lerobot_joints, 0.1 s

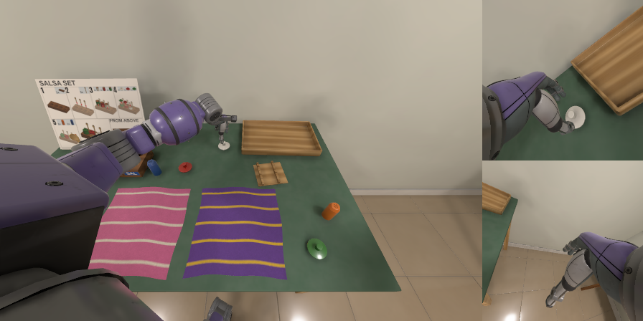R joints 79 90 -41 106 -96 71 -163, 458 -440 313, 0 0 -100, 100 0 0, 96, tips 15 -12 123, 21 106 124, 4 106 125, -13 107 122. L joints 66 49 -46 79 36 -64 48, 603 377 70, 0 0 -100, -92 -39 0, 58, tips 15 -10 124, 24 -84 126, 7 -83 125, -10 -41 66. Torso joints 469. Base. Head 28 48. Camera 137 37 536, 59 31 -74, 47 -88 0
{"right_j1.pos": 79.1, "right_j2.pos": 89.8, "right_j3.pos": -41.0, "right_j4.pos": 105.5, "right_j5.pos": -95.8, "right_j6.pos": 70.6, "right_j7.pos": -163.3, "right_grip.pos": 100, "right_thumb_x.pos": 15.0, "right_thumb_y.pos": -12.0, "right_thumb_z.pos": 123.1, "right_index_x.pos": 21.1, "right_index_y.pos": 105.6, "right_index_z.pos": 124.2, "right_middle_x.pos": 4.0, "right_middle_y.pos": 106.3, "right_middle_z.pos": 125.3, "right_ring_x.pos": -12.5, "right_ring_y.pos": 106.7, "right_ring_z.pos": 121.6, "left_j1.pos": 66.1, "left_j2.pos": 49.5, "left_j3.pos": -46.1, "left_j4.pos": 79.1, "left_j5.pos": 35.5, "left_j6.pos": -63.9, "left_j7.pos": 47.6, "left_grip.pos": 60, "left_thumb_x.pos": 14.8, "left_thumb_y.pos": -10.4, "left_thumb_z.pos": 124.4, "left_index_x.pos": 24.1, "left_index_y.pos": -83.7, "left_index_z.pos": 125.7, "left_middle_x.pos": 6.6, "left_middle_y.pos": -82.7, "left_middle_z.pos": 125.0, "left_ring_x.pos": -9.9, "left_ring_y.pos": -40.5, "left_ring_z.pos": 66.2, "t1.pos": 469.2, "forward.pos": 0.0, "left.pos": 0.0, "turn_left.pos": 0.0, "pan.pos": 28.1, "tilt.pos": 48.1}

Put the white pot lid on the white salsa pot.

{"right_j1.pos": 79.1, "right_j2.pos": 89.8, "right_j3.pos": -41.0, "right_j4.pos": 105.6, "right_j5.pos": -95.8, "right_j6.pos": 70.6, "right_j7.pos": -163.3, "right_grip.pos": 100, "right_thumb_x.pos": 14.9, "right_thumb_y.pos": -12.0, "right_thumb_z.pos": 123.1, "right_index_x.pos": 21.1, "right_index_y.pos": 105.6, "right_index_z.pos": 124.3, "right_middle_x.pos": 3.9, "right_middle_y.pos": 106.3, "right_middle_z.pos": 125.3, "right_ring_x.pos": -12.6, "right_ring_y.pos": 106.7, "right_ring_z.pos": 121.6, "left_j1.pos": 65.4, "left_j2.pos": 49.1, "left_j3.pos": -46.2, "left_j4.pos": 78.2, "left_j5.pos": 35.0, "left_j6.pos": -62.7, "left_j7.pos": 47.7, "left_grip.pos": 38, "left_thumb_x.pos": 14.8, "left_thumb_y.pos": -21.4, "left_thumb_z.pos": 124.4, "left_index_x.pos": 24.1, "left_index_y.pos": -72.7, "left_index_z.pos": 125.7, "left_middle_x.pos": 6.6, "left_middle_y.pos": -70.7, "left_middle_z.pos": 125.0, "left_ring_x.pos": -9.9, "left_ring_y.pos": -40.5, "left_ring_z.pos": 65.9, "t1.pos": 469.2, "forward.pos": 0.0, "left.pos": -0.1, "turn_left.pos": 0.0, "pan.pos": 28.1, "tilt.pos": 48.0}
